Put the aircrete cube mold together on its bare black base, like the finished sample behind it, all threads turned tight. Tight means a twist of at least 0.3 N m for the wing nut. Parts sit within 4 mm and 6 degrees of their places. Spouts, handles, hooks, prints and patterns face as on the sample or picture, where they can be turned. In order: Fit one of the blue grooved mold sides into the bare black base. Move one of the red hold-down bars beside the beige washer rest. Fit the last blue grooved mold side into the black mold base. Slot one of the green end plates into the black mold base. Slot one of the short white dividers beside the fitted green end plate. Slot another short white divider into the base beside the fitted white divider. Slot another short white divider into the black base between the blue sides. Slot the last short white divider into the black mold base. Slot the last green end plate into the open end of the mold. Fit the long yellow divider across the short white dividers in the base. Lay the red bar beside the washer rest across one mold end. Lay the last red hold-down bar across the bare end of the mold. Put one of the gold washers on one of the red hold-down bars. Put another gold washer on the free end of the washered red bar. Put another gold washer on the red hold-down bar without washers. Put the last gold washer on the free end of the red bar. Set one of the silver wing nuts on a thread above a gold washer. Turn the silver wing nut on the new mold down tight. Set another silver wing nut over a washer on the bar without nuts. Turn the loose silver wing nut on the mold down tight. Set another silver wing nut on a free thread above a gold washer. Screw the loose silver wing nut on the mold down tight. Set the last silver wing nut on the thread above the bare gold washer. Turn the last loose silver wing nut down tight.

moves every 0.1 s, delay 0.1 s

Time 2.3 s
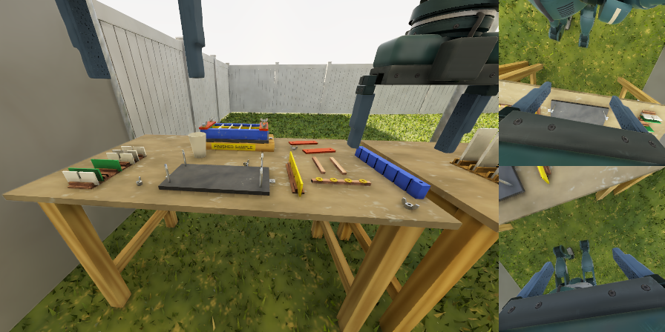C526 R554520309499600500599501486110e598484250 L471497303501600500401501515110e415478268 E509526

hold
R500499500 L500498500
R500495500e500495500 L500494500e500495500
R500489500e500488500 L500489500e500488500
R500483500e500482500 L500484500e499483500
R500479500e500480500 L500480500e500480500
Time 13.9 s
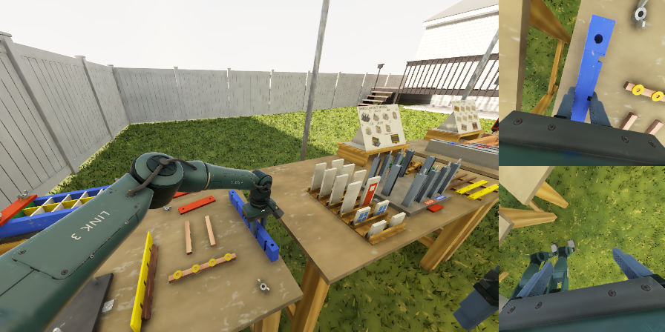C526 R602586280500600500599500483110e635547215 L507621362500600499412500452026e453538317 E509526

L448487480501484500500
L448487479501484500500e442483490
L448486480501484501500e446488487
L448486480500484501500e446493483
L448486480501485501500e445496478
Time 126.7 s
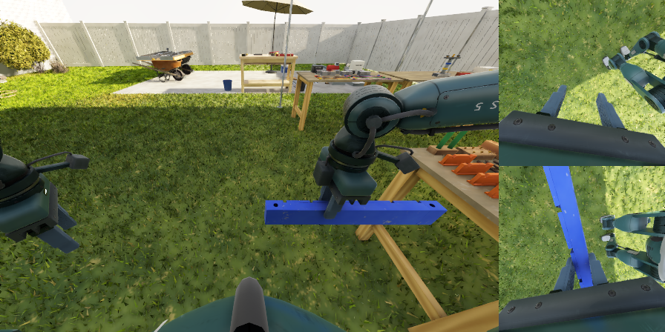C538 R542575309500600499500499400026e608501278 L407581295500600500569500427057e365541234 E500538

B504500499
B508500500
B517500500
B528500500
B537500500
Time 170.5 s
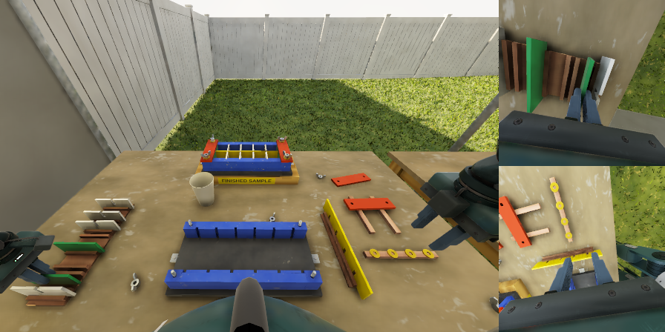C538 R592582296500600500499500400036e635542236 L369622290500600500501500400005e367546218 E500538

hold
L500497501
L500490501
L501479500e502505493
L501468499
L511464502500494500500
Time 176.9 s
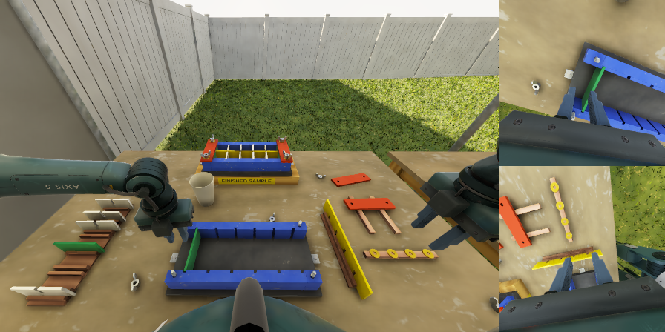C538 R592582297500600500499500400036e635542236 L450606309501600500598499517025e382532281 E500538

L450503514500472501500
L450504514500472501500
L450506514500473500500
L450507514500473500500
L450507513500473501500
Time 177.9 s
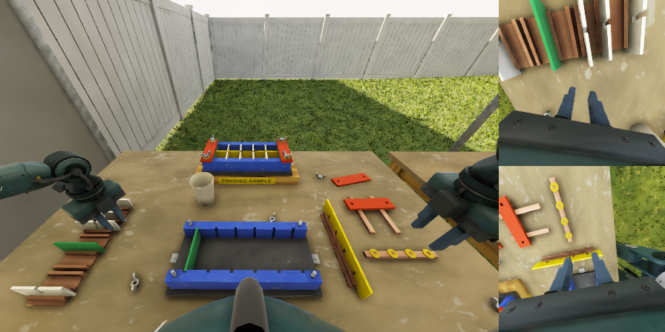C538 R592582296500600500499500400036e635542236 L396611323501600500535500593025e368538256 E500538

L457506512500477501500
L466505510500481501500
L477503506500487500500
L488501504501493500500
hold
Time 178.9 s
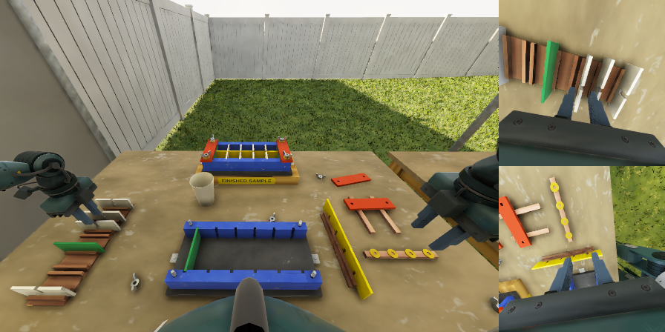C538 R592582297500600500499500400036e635542236 L374614329500600501496499600025e369539257 E500538

L504513499499502500500
L502514500
L500513500
L500511500
L500507500
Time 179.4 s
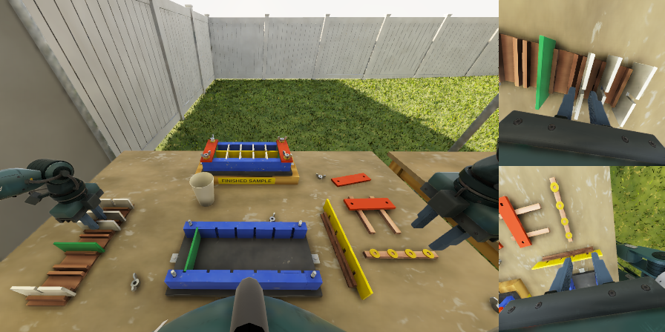C538 R592582297500600500499500400036e635542236 L376621329500600500498500600025e369540259 E500538

hold
hold
hold
L500500500500500500475
hold
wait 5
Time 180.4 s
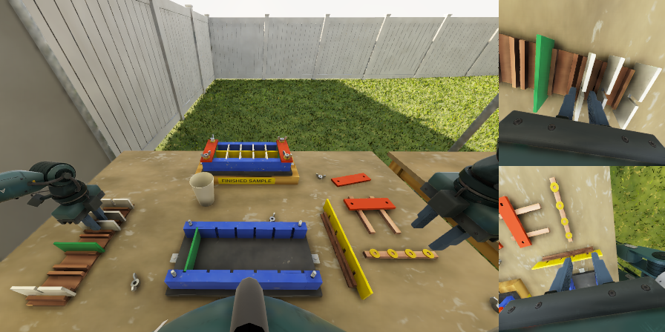C538 R592582297500600500499500400036e635542236 L376622329500600500498500600018e370541259 E500538

hold
hold
hold
L500496500
L500490500
L503482499500502500500
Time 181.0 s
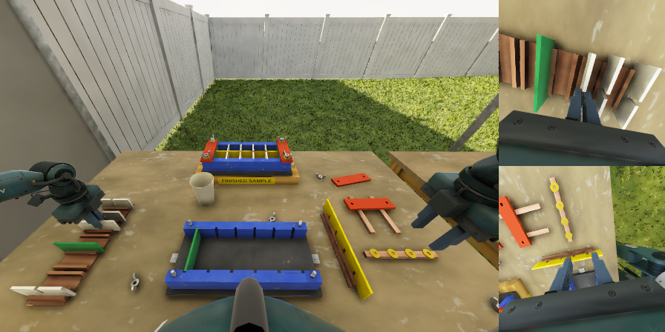C538 R592582297500600500499500400036e635542236 L376622329500600500498500600005e370541259 E500538

L509475498500504500500e498492493
L519474495500509500500
L532481492500515500500
L539487490500518500500
L541487490500519500500
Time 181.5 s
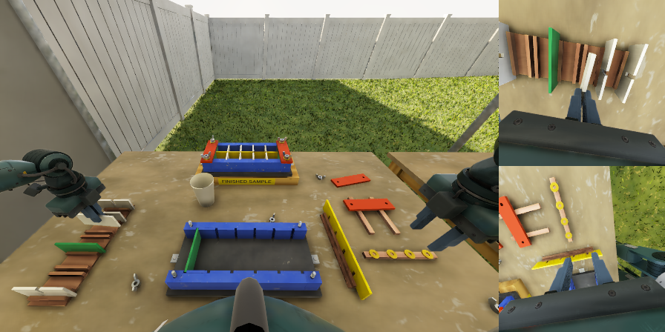C538 R592583297500600500499500400036e635542236 L384612327500600500511500599005e368539256 E500538

L541488489500519499500
L541489489500519499500
L541489490499519500500e503494508
L541489490499519500500e505493513
L541488490500519500500e505493513
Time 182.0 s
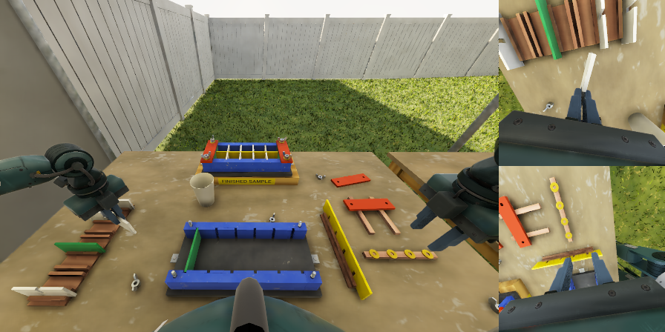C538 R592582297500600500499500400036e635542236 L406605322500600500545500589005e369537257 E500538

L541489489500519499500e506491514
L540490489500519499500e508491517
L540491490499519500500e510493521
L541491490499519500500e511494523
L541493489500519500500e515492525
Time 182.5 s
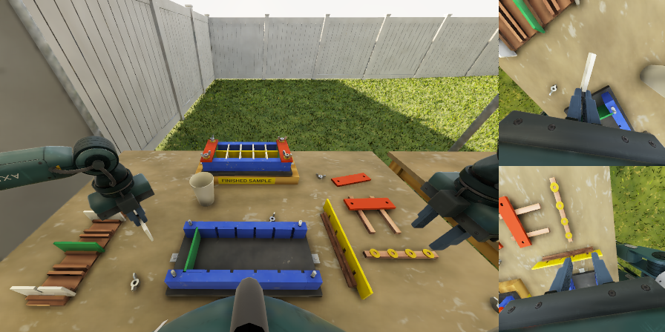C538 R592581297500600500499500400036e635542236 L428598316500600500574500568005e373532266 E500538

L541495490500519499500
L540496490500519499500
L541498490500519500500
L541500489500519500500
L541502490499518499500
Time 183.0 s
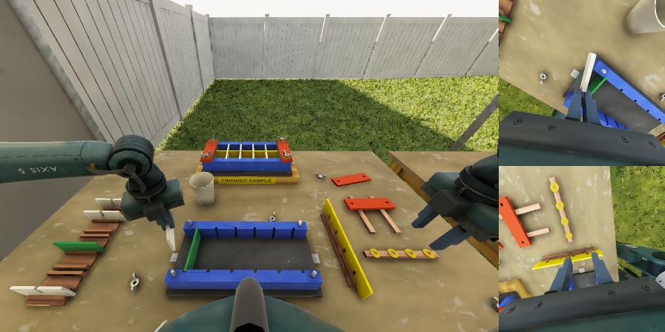C538 R592581297500600500499500400036e635542236 L450596311499600500593500538005e383528281 E500538

L540502490500518499500e531494528
L538505491500518500500
L534511491500517500500
L525515494500511499500
L512515497500505499500
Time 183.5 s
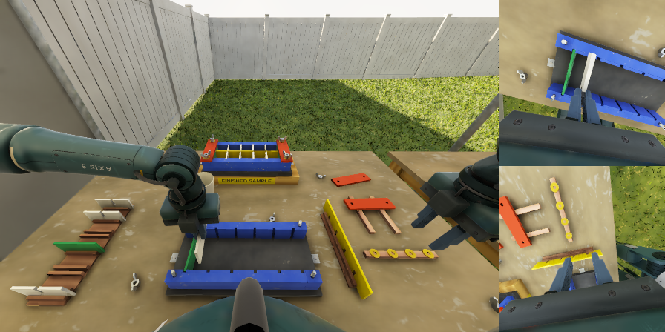C538 R592582297500600500499500400036e635542236 L471599305499600500600501505005e399527296 E500538

L503512499
hold
hold
hold
L500503500
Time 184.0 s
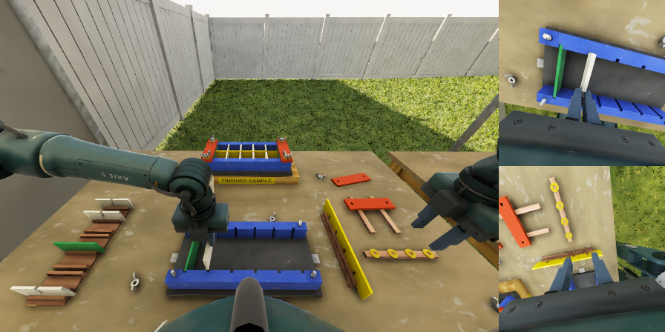C538 R592582297500600500499500400036e635542236 L474604305500600500600500500005e402530299 E500538

L500506499500501500500
L500507499
L500506500
L501506500
L501505500
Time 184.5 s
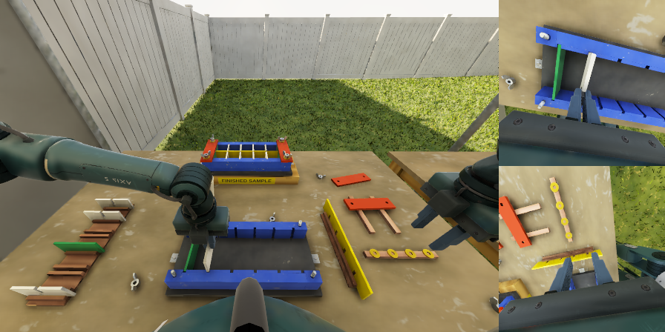C538 R592581297500600500499500400036e635542236 L474607304500600500600500499005e402531299 E500538

hold
hold
hold
L500505500
L500512500
L500518500
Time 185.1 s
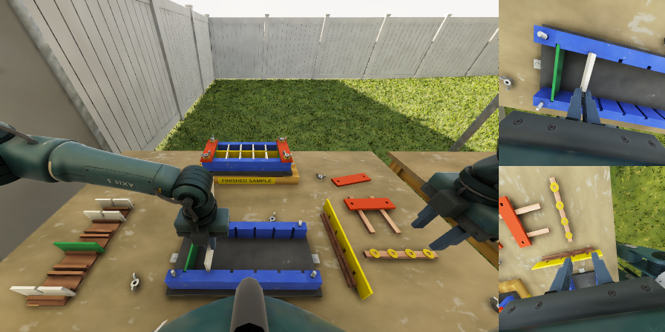C538 R592581297500600500499500400036e635542236 L475608304500600500600500499005e402532299 E500538

L500520500
L500519500
L500517500e502507502
L500511500e503503502
Re500500500 L500506500
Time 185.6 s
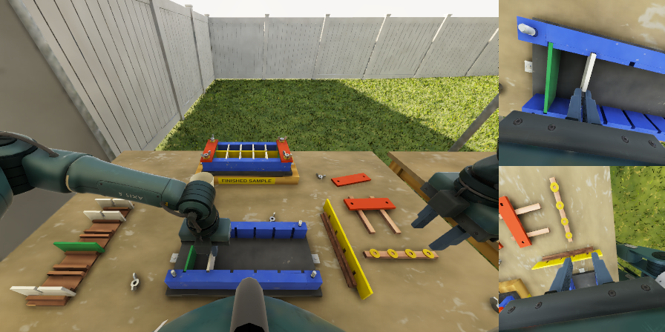C538 R592581297500600500499500400036e635542236 L475618305500600500600500499005e404538301 E500538

L500503500
hold
L500501500500500499500
hold
hold
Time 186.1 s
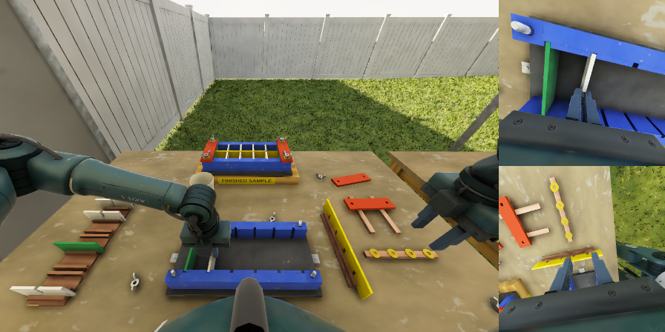C538 R592581297500600500499500400036e635542236 L475620305501600500600499499005e404539301 E500538

L500501500500500500512
hold
hold
hold
L500498500
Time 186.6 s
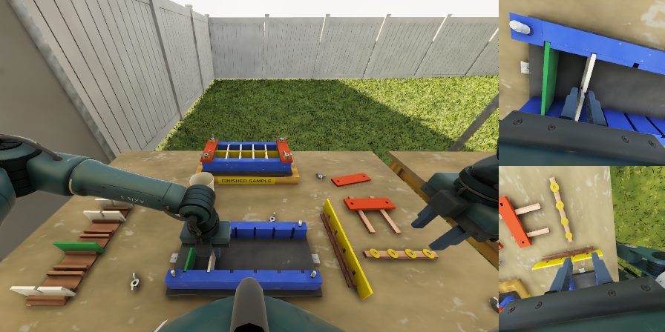C538 R592582297500600500499500400036e635542236 L475620305501600500600499499017e404539300 E500538

L500493500
L500487500
L500477500e499483498
L497469499500498500508e495480495
L484472497500493500500
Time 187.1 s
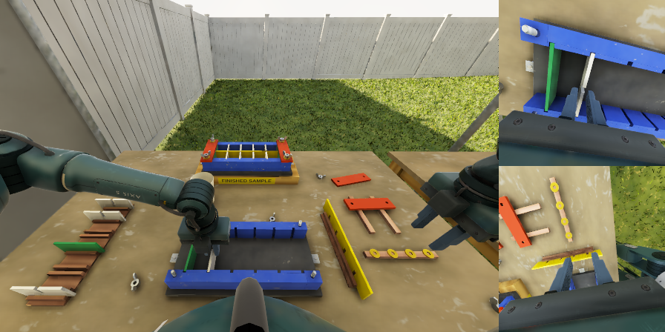C538 R592582297500600500499500400036e635542236 L475614304501600500600499499017e403535300 E500538

L469481494500487501500
L460491492500483501500
L458497491499481500500
L458499491500481500500
L457500491500481501500
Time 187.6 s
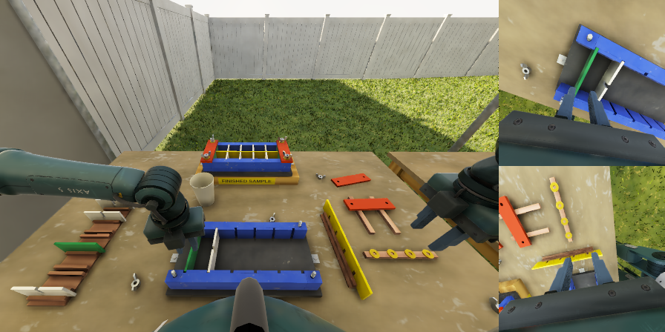C538 R592582296500600500499500400036e635542236 L459606301501600500597499523025e387532287 E500538

L457501492500481501500
L458502492500482500500
L457503491500482500500
L457504491499481501500
L457505492499481501500
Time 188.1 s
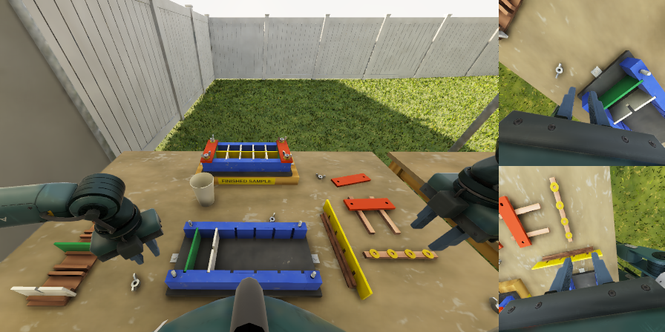C538 R592582297500600500499500400036e635542236 L436606297501600501583499555025e370536261 E500538

L458505493500482500500
L458506492500481500500
L458506492500481501500
L458506492500482501500e501513457
L458505492500482500500e502513459
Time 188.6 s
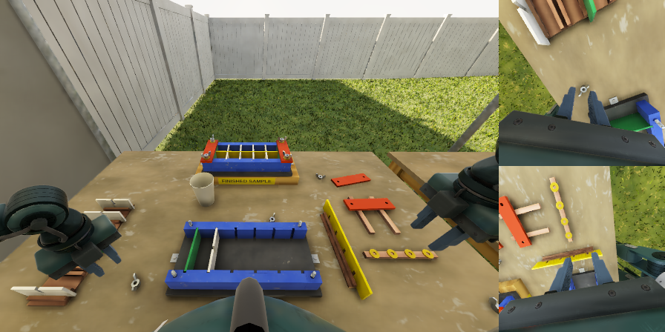C538 R592582297500600500499500400036e635542236 L412609292500600500559500581025e365542235 E500538

L457505492500481500500e504512462
L457506491500481501500e506509470
L457506492500481501500e506508474
L458506493500482500500
L461505493500483500500
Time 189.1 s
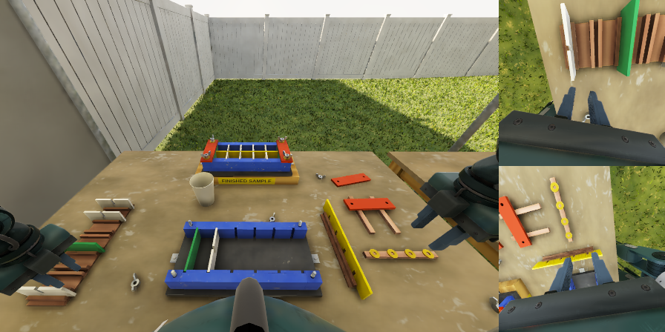C538 R592582297500600500499500400036e635542236 L389612287500600500527500596025e368548216 E500538

L466504493500485501500
L475503495500489501500
L484502497500493500500
L493501499
hold
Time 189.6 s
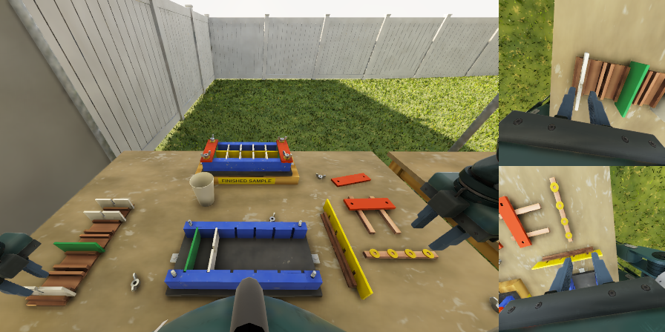C538 R592582297500600500499500400036e635542236 L373614284500600500503500600025e369549209 E500538

L500500500500500501500
hold
hold
L503504500500499500500e500502501
L505509499500498500500e500502501
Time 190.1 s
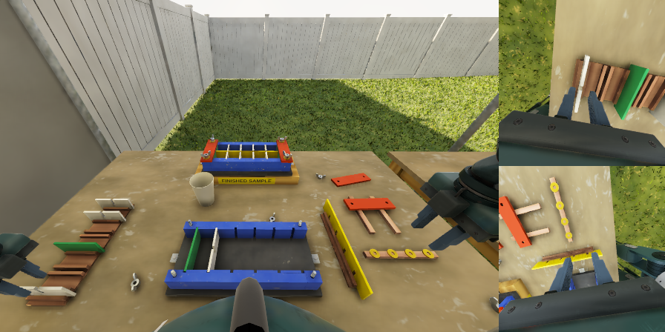C538 R592582297500600500499500400036e635542236 L373614284500600500503500600025e369548209 E500538

L504513499500498500500e500502501
L502514499
L500513500
L500511500
L500506500
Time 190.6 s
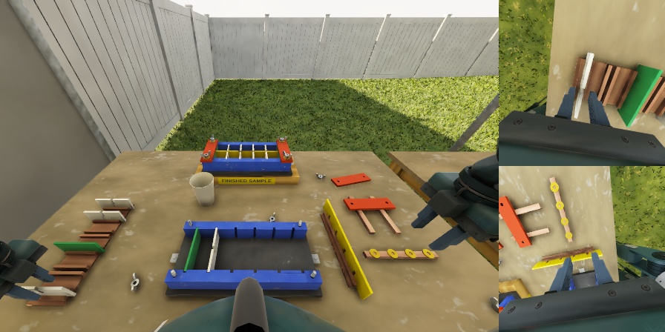C538 R592582297500600500499500400036e635542236 L374620283500600500500500600025e369549210 E500538

L500503499
hold
L500500500
L500499500500500500475
hold
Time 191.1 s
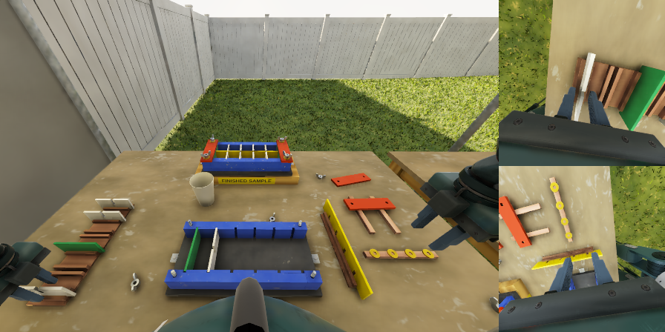C538 R592582297500600500499500400036e635542236 L374622283500600500500500600025e369549211 E500538

L500500500
hold
hold
hold
L500499500
L500494500
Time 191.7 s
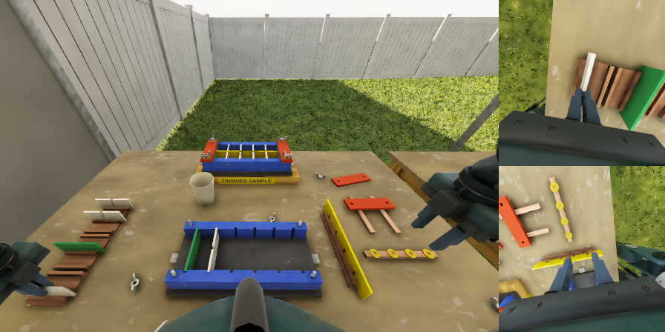C538 R592582297500600500499500400036e635542236 L374622283500600500500500600005e369549211 E500538

L501487500
L507478501500502500500
L515472503500506500500
L528475506500511500500e498501507
L541480508500516500500e496501515
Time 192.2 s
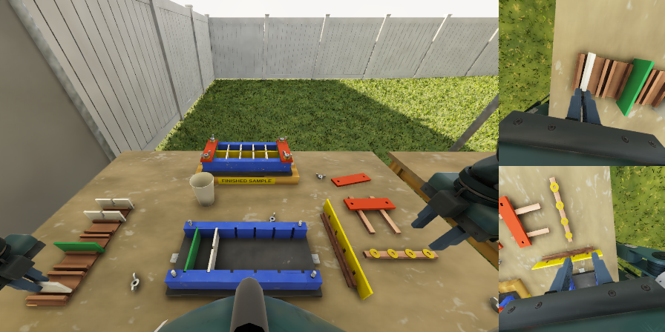C538 R592582297500600500499500400036e635542236 L377613284500600500504500600005e369548210 E500538

L548483508499519500500
L548484508499519499500
L548485508500519499500
L548485508500519499500
L548487508500519499500
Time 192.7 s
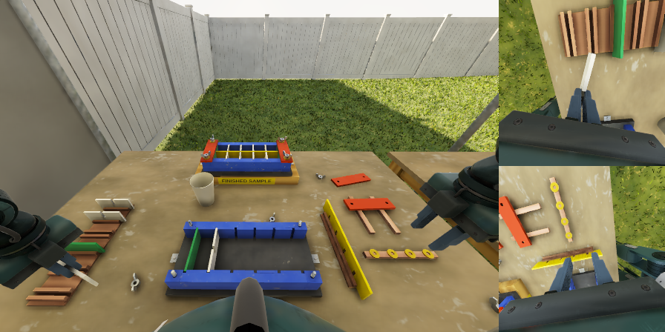C538 R592582297500600500499500400036e635542236 L401604289500600500537500593005e366546222 E500538

L547489509500518500500
L548490509500518500500
L548491509500519499500
L548492509500519499500e515479557
L548494509500519500500e519480558
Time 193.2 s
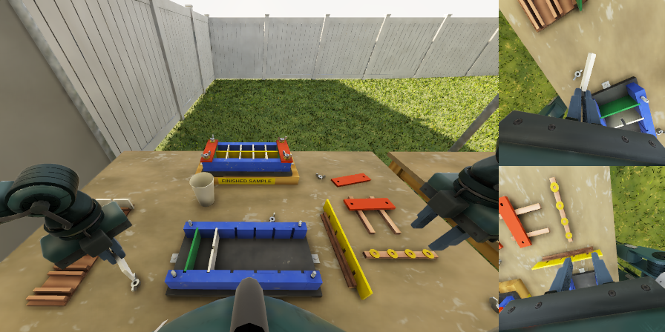C538 R592582296500600500499500400036e635542236 L427598293500600500566500575005e367537249 E500538

L547495509500519500500e526482557
L548496509500519499500e532483554
L548498509500519499500
L548499509500518499500
L547500509500518500500
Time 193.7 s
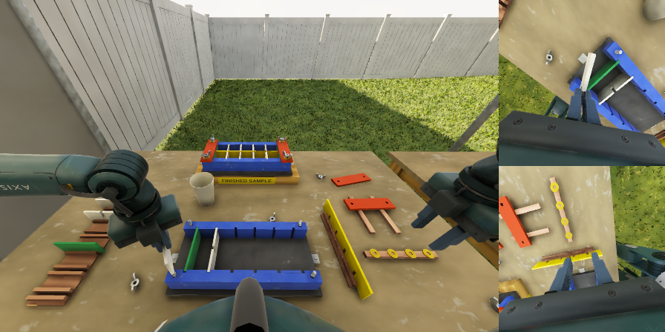C538 R592582297500600500499500400036e635542236 L454595298500600500588500547005e382527280 E500538

L547502509500519500500
L548503509500519499500
L547504509500518499500e547500529
L543509508501517499500e543500523
L535514506501514499500e536505517
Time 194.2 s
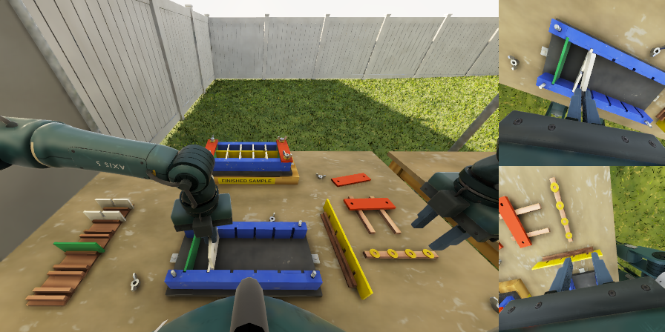C538 R592582297500600500499500400036e635542236 L479596303500600499599500514005e406526300 E500538

L520516504500508500500e522511511
L508514502500503500500e508508505
R499500500 L501509500e502506502
Le498501500
hold
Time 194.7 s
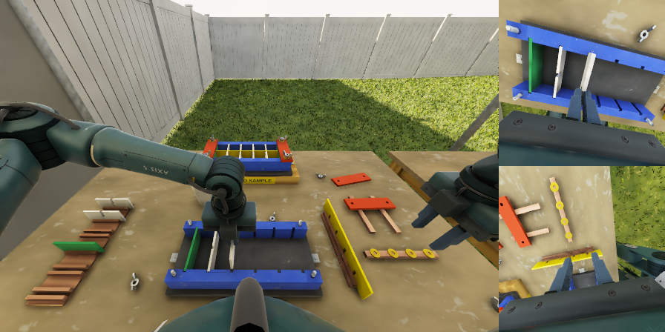C538 R592581297500600500499500400036e635542236 L490603305500600500600500500005e417529306 E500538

L500500500500500500500
L500500500
L500503499
L500506498500501499500
L500507499
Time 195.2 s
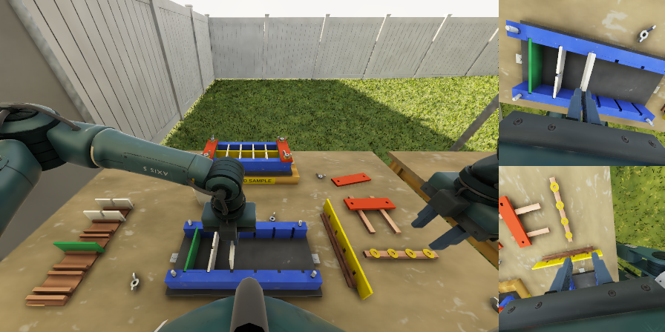C538 R592581297500600500499500400036e635542236 L489603305500600500600500500005e417529306 E500538

L500506500
L500505500
L500504500
hold
hold
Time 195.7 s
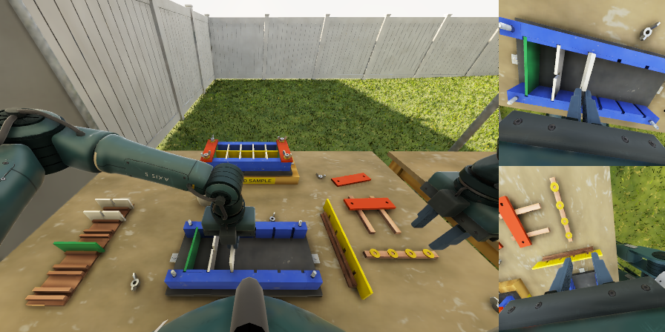C538 R592581297500600500499500400036e635542236 L489607304501600500600499499005e417531306 E500538

L500500500
hold
L500501500
L500506500
L500512500
L500517500
L500520500
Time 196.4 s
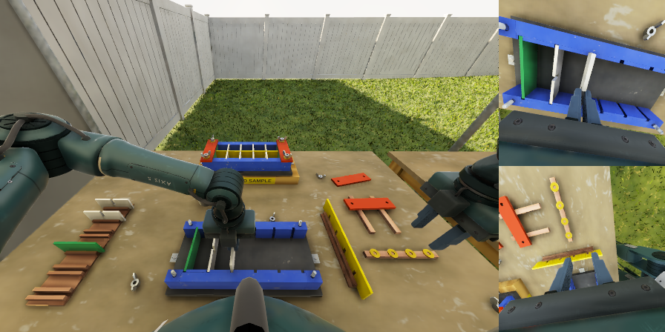C538 R592581297500600500499500400036e635542236 L489610305501600500600499499005e417533306 E500538

L500519500
L500516500
L500511500
L500507500
hold
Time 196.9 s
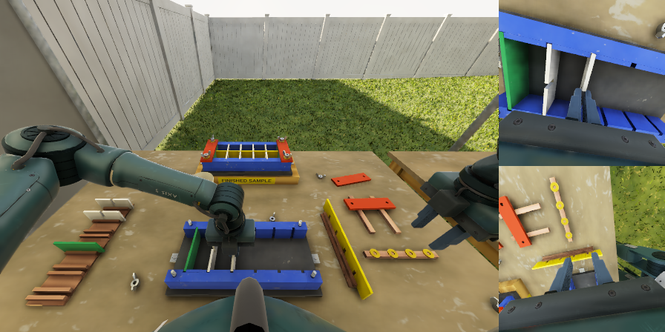C538 R592581297500600500499500400036e635542236 L489619305501600500600499499005e418538307 E500538

hold
L500501500500500500512
hold
hold
hold
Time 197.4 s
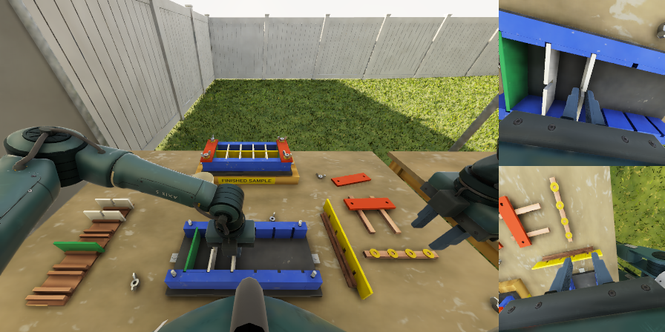C538 R592581297500600500499500400036e635542236 L489619305501600500600499499017e418539307 E500538

L500498500
L500493500
L500487500
L500477500
L497469501500499500508
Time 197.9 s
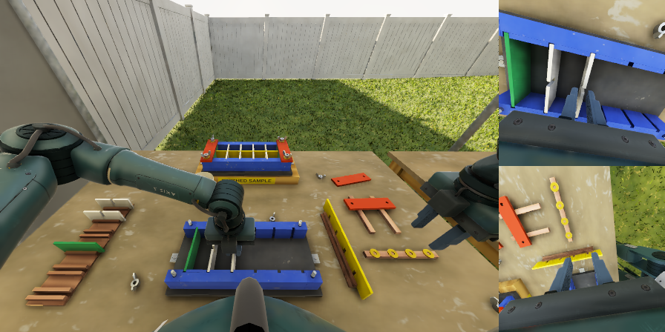C538 R592581297500600500499500400036e635542236 L489615304501600500600499499017e418537307 E500538

L481473505500493500500e479481490
L465482510499486500500
L455490513499483500500
L452496514500482501500
L451499514500481501500
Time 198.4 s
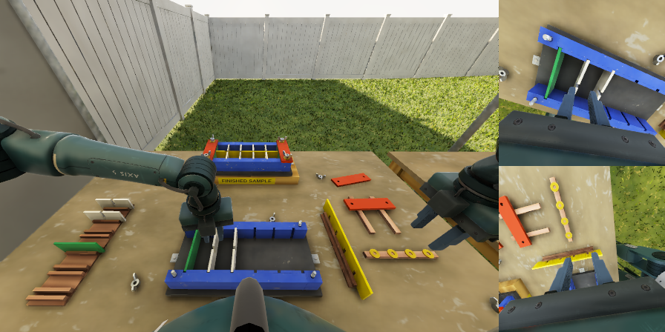C538 R592582297500600500499500400036e635542236 L474605309501600500598499519025e404531300 E500538

L451499514500481501500
L451500515500482501500
L451501515500482500500e470502469
L451502515500481500500e473502469
L452503514500481501500e477503471
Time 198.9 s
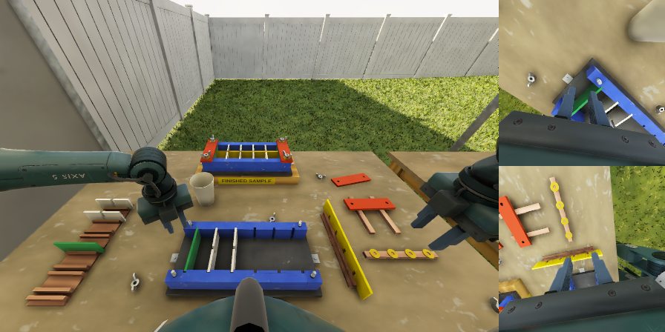C538 R592582297500600500499500400036e635542236 L447605317501600500586499552025e384532283 E500538

L451504514500481501500e481505473
L451504515500482500500e484505475
L451505515500482500500
L452506515500482501500
L452507515500481501500
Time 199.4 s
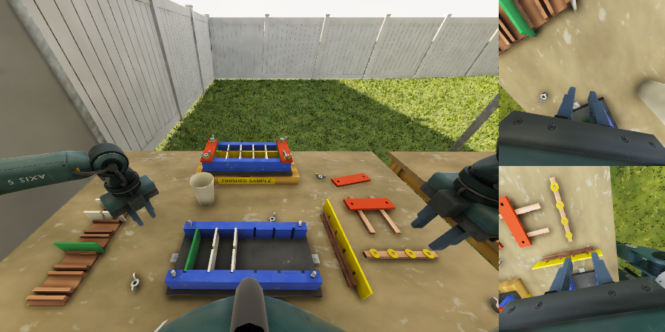C538 R592582297500600500499500400036e635542236 L421607324501600500563500578025e374534269 E500538

L451506515500481501500
L451506514500482500500
L451507515500482500500
L451508515501481501500
L452508515501482501500e501501502
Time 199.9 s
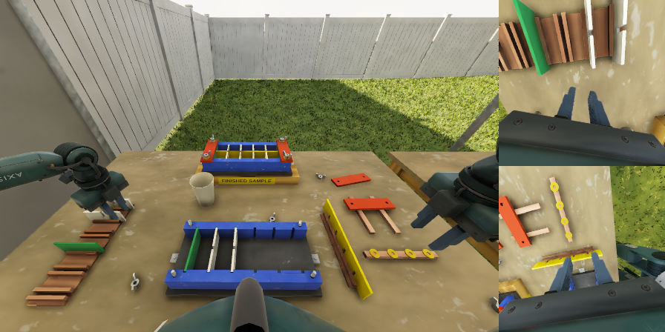C538 R592582297500600500499500400036e635542236 L394611332501600500532500595025e371537263 E500538

L455507513500483501500e502500504
L461505512500485500500e503501507
L471504509500489500500
L482503506500493501500
L492501502
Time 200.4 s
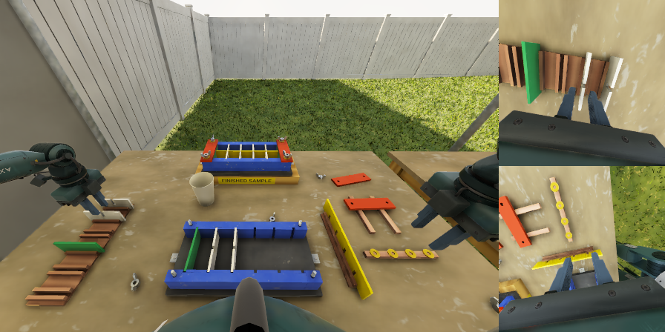C538 R592581297500600500499500400036e635542236 L374614338501600500506500600025e372538265 E500538

hold
L500500500
hold
L501501500
L504504500500498500500
L506508500500496500500
